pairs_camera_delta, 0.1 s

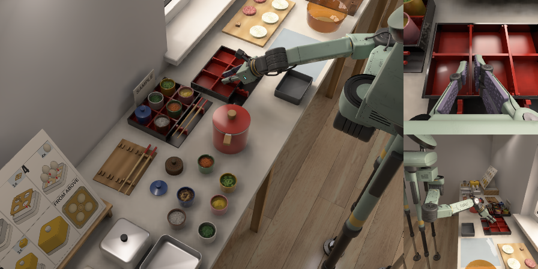R 96 -205 1693, -61 16 78, 51 -68 53, 13. Base. Camera 1247, 1 -61 -79

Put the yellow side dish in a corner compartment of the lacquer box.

position x=+0 y=-6 z=-7 | base forward=+0 left=+0 turn_left=+0.0
